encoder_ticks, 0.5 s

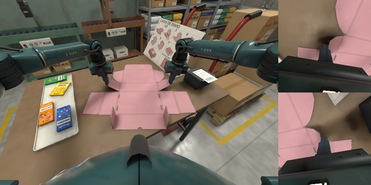R joints 96 27 -111 63 -73 74 -148, 589 -185 50, 1 8 -100, 1 -100 -8, 0. L joints 91 29 -101 65 -81 79 -144, 583 187 48, 0 -8 -100, 2 -100 8, 0. Torso joints 321. Base. Head 0 46. Camera 109 0 450, 70 0 -72, 0 -100 0
3144,2350,790,2768,1221,2890,369,0,3088,2374,898,2790,1127,2942,414,0,321,0,0,2048,2048,2569

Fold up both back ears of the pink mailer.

3169,2268,782,2757,1205,2928,442,0,3113,2284,889,2757,1114,2987,473,0,320,0,0,2048,2048,2569
